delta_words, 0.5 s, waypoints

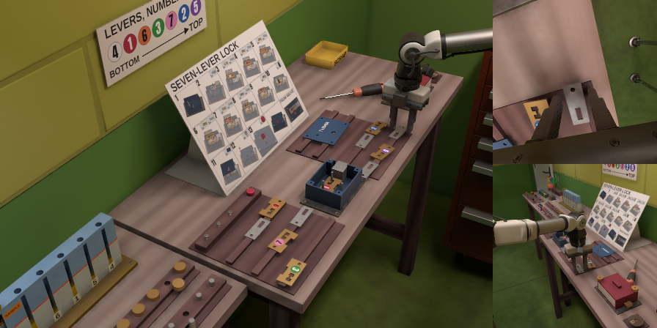R 384 866 1340, 0 100 -1, 79 0 -61, 37. Base. Camera 882, -2 59 81, 100 4 0

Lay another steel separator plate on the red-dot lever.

R down 5 away 1 tipaway 0 close 37
